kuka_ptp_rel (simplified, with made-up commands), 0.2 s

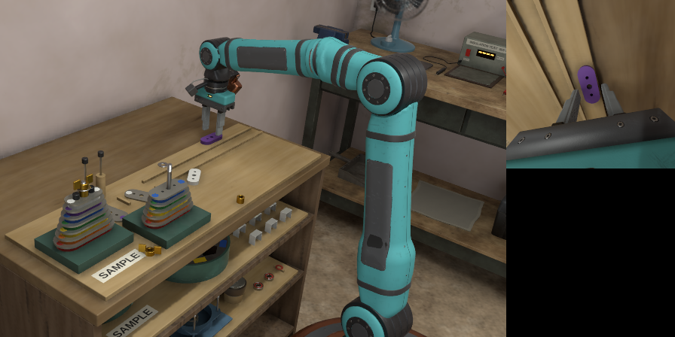R joints 5 5 99 0 75 81, 704 -55 49, 0 0 -100, 100 7 0, 40. Camera -362 1136 772, 53 -71 -47, -76 -64 10

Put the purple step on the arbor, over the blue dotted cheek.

PTP_REL {A1 0.01, A2 0.19, A3 1.17, A4 0.00, A5 -1.36, A6 -0.01}
